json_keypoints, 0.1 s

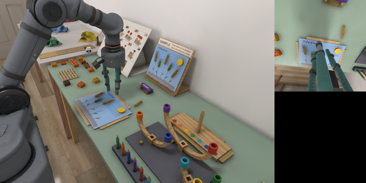R 508 221 804, 0 7 -100, 80 -60 -4, 42. Base. Camera 179 -456 1276, 47 69 -55, 83 -56 1
{"arm": {"points": [507.6, 212.8, 924.0, 483.0, 239.3, 805.5, 533.0, 202.2, 803.2]}, "base": [0.0, 0.0, 0.000]}

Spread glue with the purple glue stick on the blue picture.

{"arm": {"points": [558.3, 191.8, 924.6, 540.5, 242.8, 813.1, 577.4, 193.9, 802.2]}, "base": [0.0, 0.1, 0.000]}
